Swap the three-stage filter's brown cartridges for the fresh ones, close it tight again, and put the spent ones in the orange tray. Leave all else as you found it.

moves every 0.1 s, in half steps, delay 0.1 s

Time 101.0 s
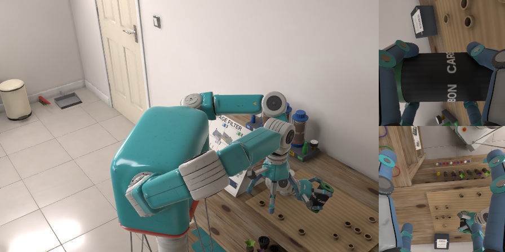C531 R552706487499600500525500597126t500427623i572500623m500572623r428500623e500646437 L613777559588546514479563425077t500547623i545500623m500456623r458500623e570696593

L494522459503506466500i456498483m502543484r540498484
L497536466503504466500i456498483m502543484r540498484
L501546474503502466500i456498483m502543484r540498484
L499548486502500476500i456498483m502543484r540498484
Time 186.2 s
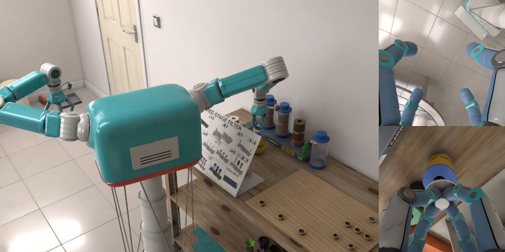C531 R573774695500600500416500445011t500488622i513500622m500512622r488500622e578674639 L343729660500600500596500529080t500546623i547500623m500453623r454500623e300687603

hold
R501518502
R501536504
R502534503
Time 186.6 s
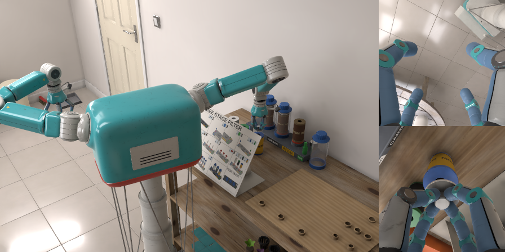C531 R573778695500600500417500445011t500488622i513500622m500512622r488500622e578674643 L343729660500600500596500529080t500546623i547500623m500453623r454500623e300687603

R501526502
R500520497
R500518497
R500510500
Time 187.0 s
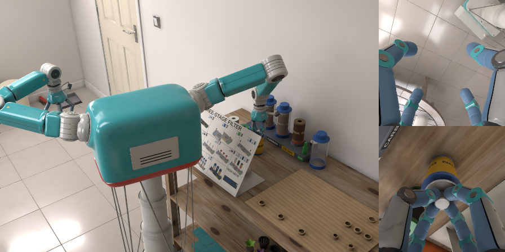C531 R573783695500600500417500445011t500488622i513500622m500512622r488500622e578675647 L343729660500600500596500529080t500546623i547500623m500453623r454500623e300687603

Rm500466472r533500472
hold
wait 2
Rt500518488i474500481m500473480r527500480
R502498499500498500500t500506497i490500495m500489495r510500495
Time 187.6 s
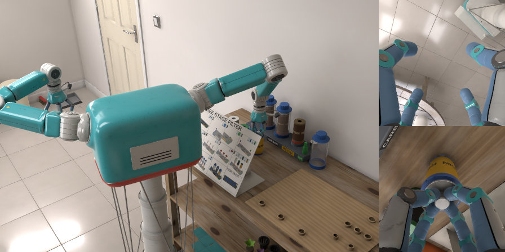C531 R573784695500600500417500445011t500488622i513500622m500512622r488500622e578676648 L343729660500600500596500529080t500546623i547500623m500453623r454500623e300687603

Rt500499500i501500500m500501500r499500500
Rt500498500i502500500m500502500r498500500
R500500500500502500500t500497500i503500500m500503500r497500500
R500496500t500497500i503500500m500503500r497500500
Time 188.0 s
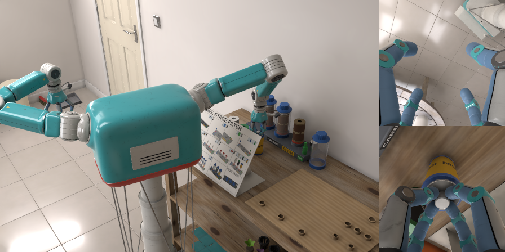C531 R573784695500600500417500445017t500485622i516500622m500515622r486500622e578676648 L343729660500600500596500529080t500546623i547500623m500453623r454500623e300687603

R500478500t500494500i506500500m500507500r493500500e501500479
R504460499e501498464
R523446500500506500500t500488501i512500501m500512501r487500501e498494458
R547442502500514500500t500482501i519500501m500519501r481500501e498494461
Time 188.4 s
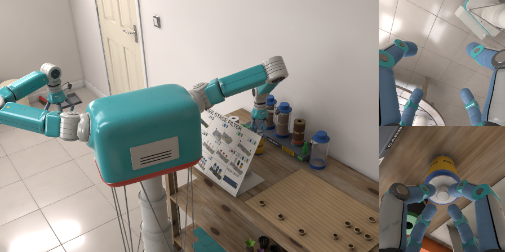C531 R575776695500600500415500447032t500477623i522500622m500522623r478500623e578675641 L343729660500600500596500529080t500546623i547500623m500453623r454500623e300687603

R569448505500518500500t500481501i519500501m500519501r480500501e498496471
R585456506500518500500m500514500r486500500e499500486
R590464507500518500500e502506496
R593470507500518500500e503508508
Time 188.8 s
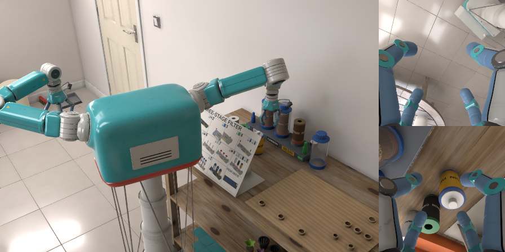C531 R592767697500600500409500459068t500459624i540500623m500540623r459500623e578675637 L343729660500600500596500529080t500546623i547500623m500453623r454500623e300687603

R593476507500516500500e505510519
R595480506500516500500e504512525
R596482507500518500500e505516536
R590486507499518498500e504518545
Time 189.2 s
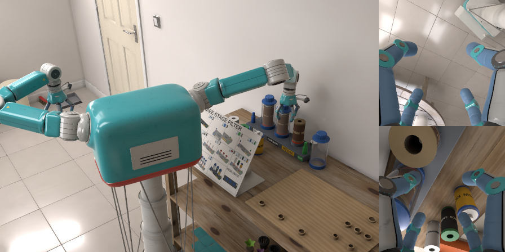C531 R613762699499600500404499471070t500459624i541500623m500542623r458500623e579678643 L343729660500600500596499529080t500546623i547500623m500453623r454500623e300687603

R575492506500518497500
R554496504502516499500
R530496503
R510496500
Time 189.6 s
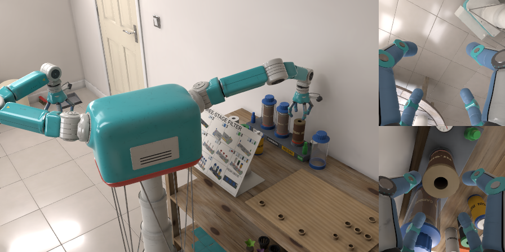C531 R625761700500600500402500481070t500459624i541500623m500542623r458500623e579681651 L343729660500600500596500529080t500546623i547500623m500453623r454500623e300687603

R500498497499502498500
hold
R500498500
R500502500
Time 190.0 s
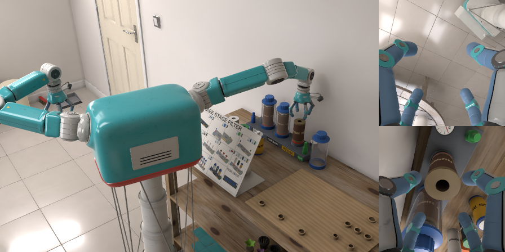C531 R625761700500600500402500482070t500459624i541500623m500542623r458500623e579680651 L343729660500600500596500529080t500546623i547500623m500453623r454500623e300687603

R499522498
R499544498
R499550498e495504534
R500542500t500505500i495500500m500496500r504500500e493502538
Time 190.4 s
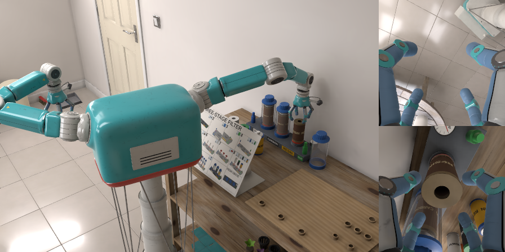C531 R625770700500600500402500482070t500459624i541500623m500542623r458500623e579681655 L343728660500600500596500529080t500546623i547500623m500453623r454500623e300687603

R502530499t500511500m500489500r511500500e493502530
R502518499t500506500i495500500e496504521
Rt500506500i494500500m500495500r505500500e498502511
Rt500502500i494500500m500499500
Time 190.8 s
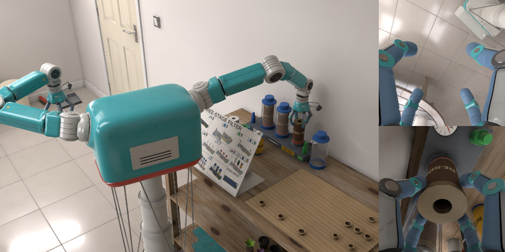C531 R625774700500600500402500482055t500466624i536500624m500534624r466500624e578682660 L343729660500600500596500529080t500546623i547500623m500453623r454500623e300687603

Rt500507498i492500498m500491498r509500498
Rt500517494i479500492m500475491r524500491
Rt500524489i469500485m500466484r534500484
Rt500521491i473500488m500470487r529500487
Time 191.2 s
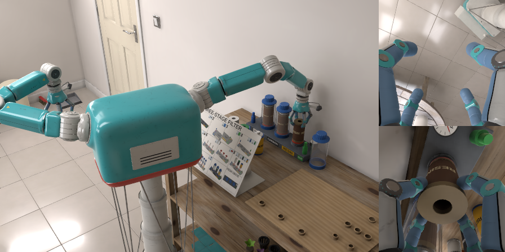C531 R625775699500600500402500482051t500469623i533500623m500533623r468500623e578682660 L343729660500600500596500529080t500546623i547500623m500453623r454500623e300687603

R499498498t500518493i476500491m500474490r526500490
Rt500517494i478500492r524500491
R499488498m500476491
R500470500t500516494i479500492r523500491e501488484
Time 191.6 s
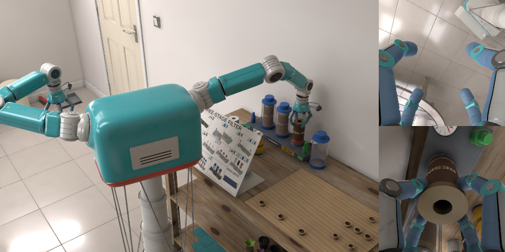C531 R625774699500600500402500482051t500469623i533500623m500533623r468500623e578682659 L343729660500600500596500529080t500546623i547500623m500453623r454500623e300687603

R502446499e499478476
R500424497e498472464
R483428501500492500500e498472458
R452456506500478500500t500517494i478501492m500475490r524501490
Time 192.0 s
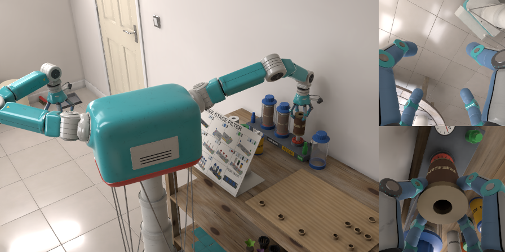C531 R624761700500600500402500480051t500468623i533500623m500533623r468500623e578676652 L343729660500600500596500529080t500546623i547500623m500453623r454500623e300687603

R424476515500470500500
R406484519501468502500
R396486522501468502500
R394488523500468500500e495488481
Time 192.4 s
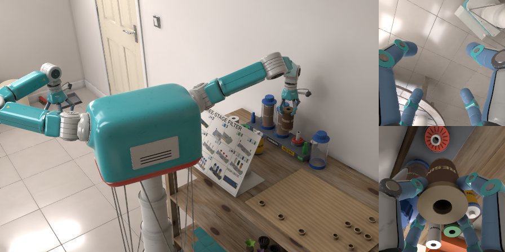C531 R604757704500600500410500457051t500468623i533500623m500533623r468500623e577671645 L343729660500600500596500529080t500546623i547500623m500453623r454500623e300687603

R395490524500468500500e498496491
R395492527501466502500
R395492530498466501500
R399492532498468501500
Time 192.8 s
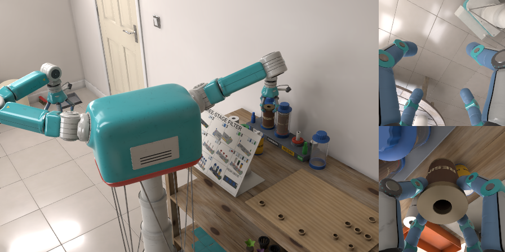C531 R581756709501600500423501436051t500469623i533500623m500533623r468500623e576670645 L343729660500600500596500529080t500546623i547500623m500453623r454500623e300687603

R399492536500468503500
R401494538501468502500
R400494541500468500500
R401492545500468500500
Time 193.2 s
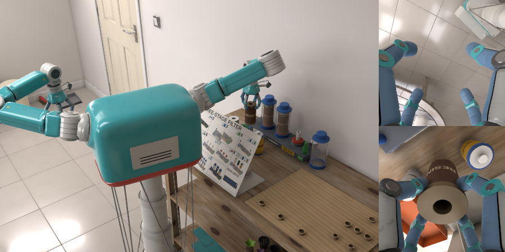C531 R559755718500600500441500419051t500469623i533500623m500533623r468500623e576672654 L343729660500600500596500529080t500546623i547500623m500453623r454500623e300687603

R404494548501468502500i478501492m499475490r524501491
R406494551501466502500
R408496550500466500500
R410498553500468500500i478501492m499475490r524501490
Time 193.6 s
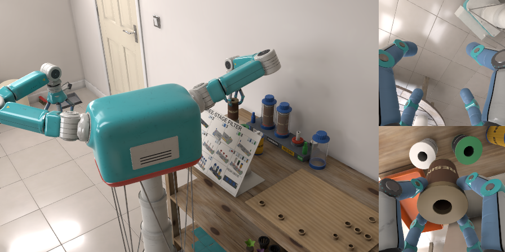C531 R539755729500600500464500407051t500469623i533500623m500533623r468500623e574677670 L343729660500600500596500529080t500546623i547500623m500453623r454500623e300687603

R414512555500468500500i478501492m499475490r524501490
R420532553500468500500i479501492m499475490r524501491
R425548550500468500500i478501492m499475490r524501491e453538584
R430558546501468502500i478501492m499475490r524501490e450536576
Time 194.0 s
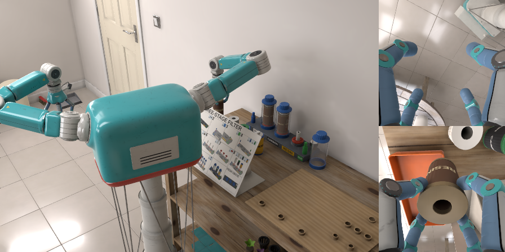C531 R521762741500600499487499401051t500469623i533500623m500533623r468500623e565686689 L343729660500600500596500529080t500546623i547500623m500453623r454500623e300687603

R442554539503468500500i478501492m499475490r524501490
R459548529502468499500i478501492m499475490r524501490
R477532515500474500500i478502492m499475490r524501490
R491512504i478502492m499475490r524502490
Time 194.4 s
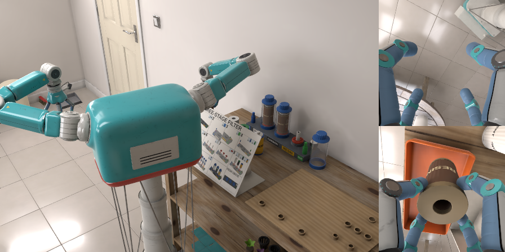C531 R511773748500600500510500401051t500469623i533500623m500533623r468500623e557693699 L343729660500600500596500529080t500546623i547500623m500453623r454500623e300687603

Ri478502492m499475490r524502490
Ri478502492m499475490r524502490
Ri478502492m499475490r524502490
Ri478502492m499475490r524502490
Ri478502492m499475490r524502490
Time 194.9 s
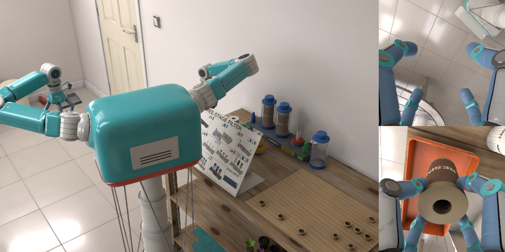C531 R510774748500600500511500401051t500469623i533500623m500533623r468500623e557693699 L343729660500600500596500529080t500546623i547500623m500453623r454500623e300687603

R499494496i478502492m499475490r524502490
Ri478502492m499475490r524502490
Ri478502492m499475490r524502490
Ri478502492m498475490r524502490
Ri478502492m498475490r524502490
R502500499i478502492m498475490r524502490
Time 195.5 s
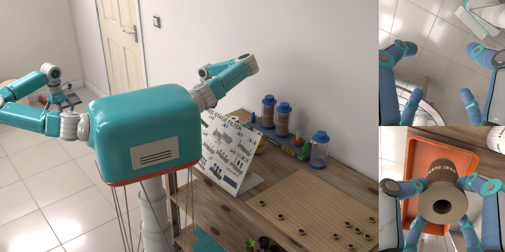C531 R510774748500600500511500401051t500469623i533500623m500533623r468500623e557693699 L343729660500600500596500529080t500546623i547500623m500453623r454500623e300687603

R502514499i479502492m498475490r524502490
R500532500i479502492m498475490r524502490
R500548500i478502492m498475490r524502490
R500556500i478502492m498475490r524502490
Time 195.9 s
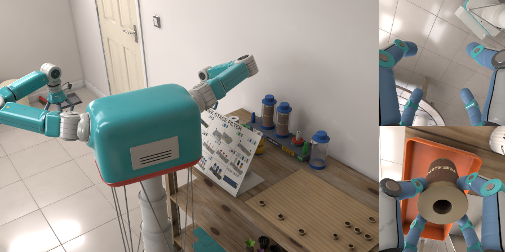C531 R510781748500600500511500401051t500469623i533500623m500533623r468500623e556696701 L343729660500600500596500529080t500546623i547500623m500453623r454500623e300687603

R500546500i478502492m498475490r524502490
R500534497t500513496i483502495m499481494r518502494
R500516497502498499500t500504499i494501499m500493499r506501499
Rt500499500i501500500m500501500r499500500
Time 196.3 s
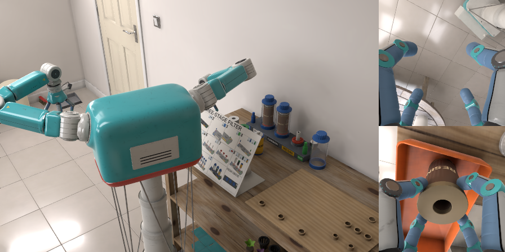C531 R510789748500600500511500401052t500468623i533500623m500533623r468500623e555700702 L343729660500600500596500529080t500546623i547500623m500453623r454500623e300687603

R500500497500498500500t500498500i502500500m500502500r498500500
Rt500497500i503500500m500503500r497500500
Rt500496500i503500500m500504500r496500500
Rt500494500i506500500m500506500r493500500
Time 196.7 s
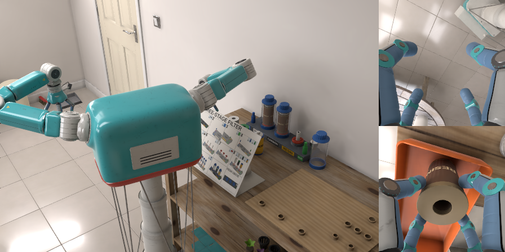C531 R510789748500600500512500401058t500464623i536500623m500536623r465500623e555700702 L343729660500600500596500529080t500546623i547500623m500453623r454500623e300687603

Ri504500500
Rm500503500r496500500
R500494500t500498500i502500500m500502500r497500500
R500486500
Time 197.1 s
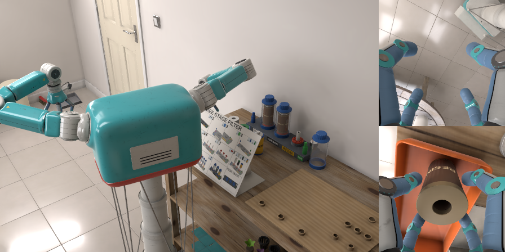C531 R510789748500600500512500401068t500460623i540500623m500541623r459500623e555700702 L343729660500600500596500529080t500546623i547500623m500453623r454500623e300687603

R500474497r499500500
R500462497t500499500
R508460494
R529468475
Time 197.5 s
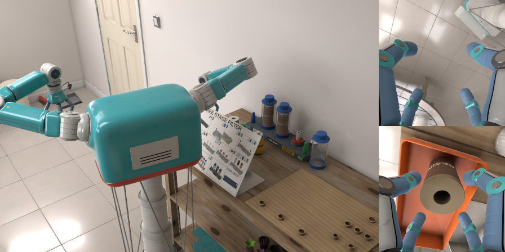C531 R511782747500600500512500401069t500459623i541500623m500541623r459500623e556697700 L343729660500600500596500529080t500546623i547500623m500453623r454500623e300687603

R550478457
R568484441
R578488433
R579490432
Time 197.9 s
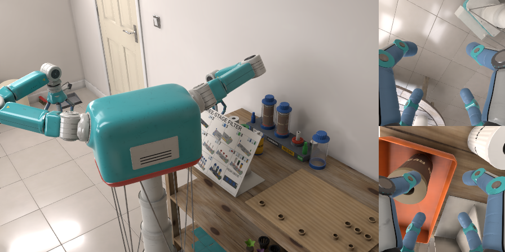C531 R524779736500600500512500401070t500458623i541500623m500541623r459500623e567690688 L343729660500600500596500529080t500546623i547500623m500453623r454500623e300687603

R579492432
R580492434
R582492433
R581494431
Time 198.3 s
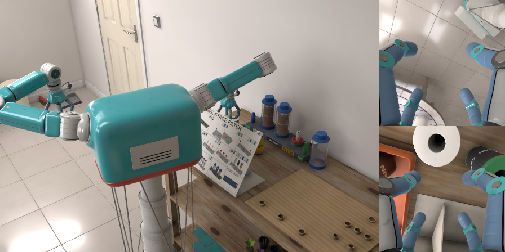C531 R542778722500600500512500401070t500458623i541500623m500541623r459500623e574681672 L343729660500600500596500529080t500546623i547500623m500453623r454500623e300687603

R579494432
R578494433e509466433
R577494433
R580496434
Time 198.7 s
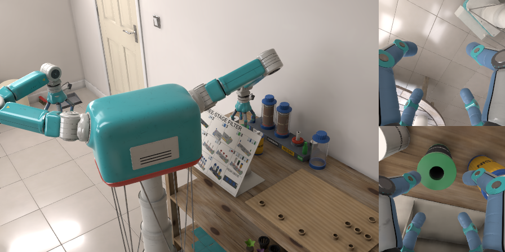C531 R559777707500600500512500401070t500458623i541500623m500541623r459500623e576673657 L343729660500600500596500529080t500546623i547500623m500453623r454500623e300687603

R577498436
R560496450
R541496464
R521498481
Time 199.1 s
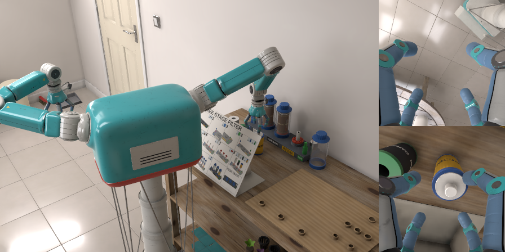C531 R572777696500600500512500401070t500458623i541500623m500541623r459500623e575668649 L343729660500600500596500529080t500546623i547500623m500453623r454500623e300687603

hold
hold
hold
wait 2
R498500501
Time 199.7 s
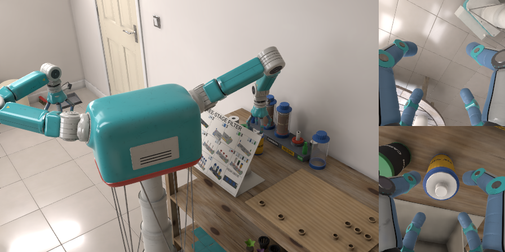C531 R573777695500600500512500401070t500458623i541500623m500541623r459500623e575668648 L343729660500600500596500529080t500546623i547500623m500453623r454500623e300687603

hold
R500498500
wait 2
R502520499
R500544497
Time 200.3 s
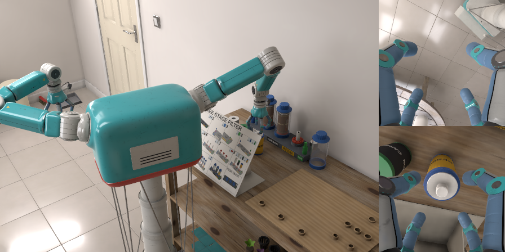C531 R573777696500600500512500401070t500458623i541500623m500541623r459500623e575668650 L343729660500600500596500529080t500546623i547500623m500453623r454500623e300687603

R500550500
R500542500t500504500i496500500m500496500r504500500
R500530497t500508500i492500500m500492500r508500500
R500518500t500510498i486500497m500486497r514500497
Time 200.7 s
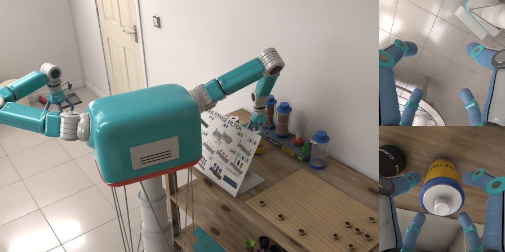C531 R573788695500600500512500401066t500460623i540500623m500540623r460500623e576673657 L343729660500600500596500529080t500546623i547500623m500453623r454500623e300687603

R500508500t500502500i498500500m500497500r502500500
Rt500503500i498500500m500499500r501500500
Rt500514496i480500494m500479494r521500494
Rt500528488i462500481m500461480r539500481
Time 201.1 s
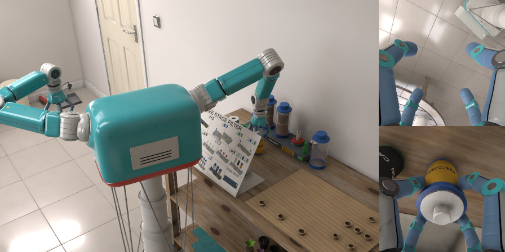C531 R573790695500600500512500401054t500467623i534500623m500534623r466500623e576674658 L343729660500600500596500529080t500546623i547500623m500453623r454500623e300687603

Rt500533482i456500471m500455470r545500471
Rt500530485i459500475m500458474r542500475
R502496499t500526488i463500480m500462479r537500480
R500486497t500524489i465500482m500464481r535500482
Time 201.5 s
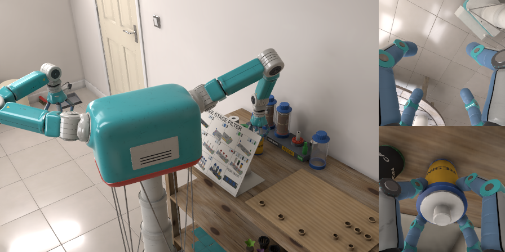C531 R573790695500600500512500401049t500469622i531500622m500532622r468500622e576674658 L343729660500600500596500529080t500546623i547500623m500453623r454500623e300687603

R502470499500498500500t500523490i466500483m500465483r534500483
R507444500500486500500i467500484m500466484r533500484e499478456
R520420500500472500500t500522491i468500484m500467484
R544414502500466500500
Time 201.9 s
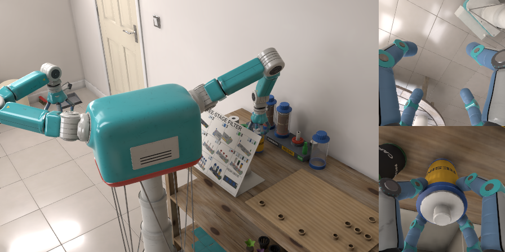C531 R574781695500600500519500402050t500469622i531500622m500532622r468500622e575669650 L343729660500600500596500529080t500546623i547500623m500453623r454500623e300687603

R568418503500464500500i468500485r532500485
R585434506500464500500
R596448507500464500500
R604460508500464500500e511522494
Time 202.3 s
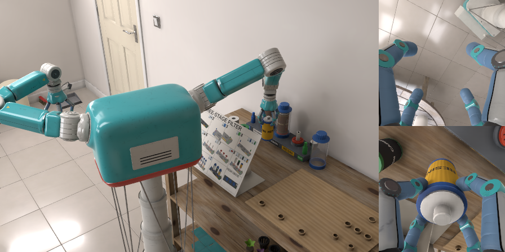C531 R590766697500600500544500410050t500469622i531500622m500532622r468500622e575667642 L343729660500600500596500529080t500546623i547500623m500453623r454500623e300687603

R606470507500464500500
R606480507500464500500
R606486507500464497500
R589490508500464497500
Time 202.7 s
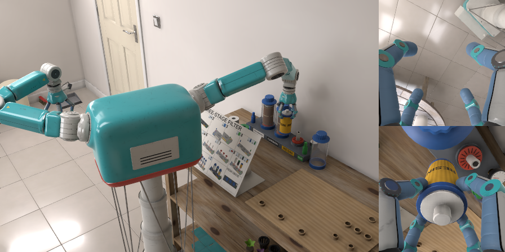C531 R613761698499600500567500425050t500469622i531500622m500532622r468500622e578674647 L343728660500600500596500529080t500546623i547500623m500453623r454500623e300687603

R565494506500468500500
R537496502500480500500
R512496499500492497500t500521491i469500485m500468484
hold
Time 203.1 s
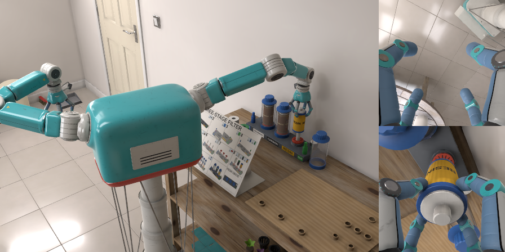C531 R625760700499600500579500439050t500469622i531500622m500532622r468500622e578677653 L343729660500600500596500529080t500546623i547500623m500453623r454500623e300687603

hold
R502508499
R502520499
R499520498
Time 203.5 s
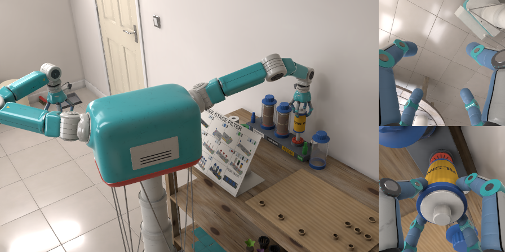C531 R625762699500600500580500439050t500469622i531500622m500532622r468500622e578677654 L343729660500600500596500529080t500546623i547500623m500453623r454500623e300687603

R499514498
R500506497
hold
R500496500
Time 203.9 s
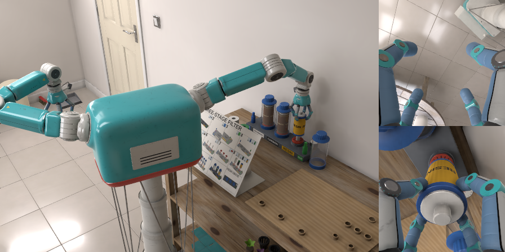C531 R625765699500600500580500439050t500469622i531500622m500532622r468500622e578678655 L343729660500600500596500529080t500546623i547500623m500453623r454500623e300687603

hold
R500500500
R500522500
R500544500
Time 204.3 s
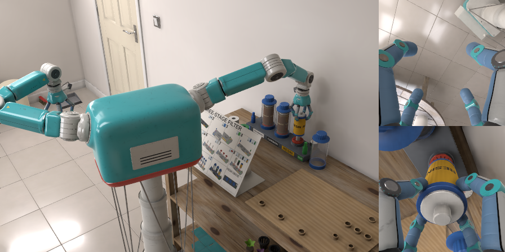C531 R625766699500600500580500439050t500469622i531500622m500532622r468500622e578679656 L343729660500600500596500529080t500546623i547500623m500453623r454500623e300687603

R500542500
R500530500t500517494i475500490m500474490r525500490e494508532
R502514499t500506499i491500498m500491498r509500498e494502522
R500502497500498500500t500499500i501500500m500501500r499500500e497500510
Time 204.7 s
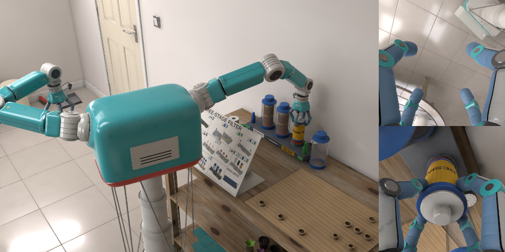C531 R625775700500600500579500439050t500468622i532500622m500532622r468500622e577681663 L343729660500600500596500529080t500546623i547500623m500453623r454500623e300687603

Rt500498500i502500500m500502500r498500500
Rt500497500i502500500m500503500r497500500
Rt500496500i503500500m500503500r497500500
Rt500494500i506500500m500506500r494500500
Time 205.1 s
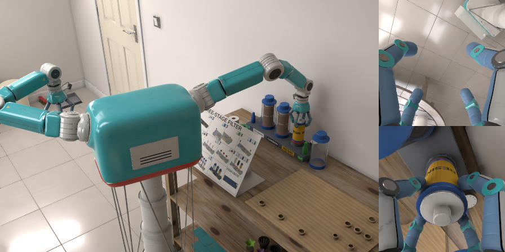C531 R625775699500600500580500440057t500465622i534500623m500535623r465500623e577681663 L343729660500600500596500529080t500546623i547500623m500453623r454500623e300687603

hold
hold
R502488499t500500501i501500500m500500501r500500501
R502476499i500500501
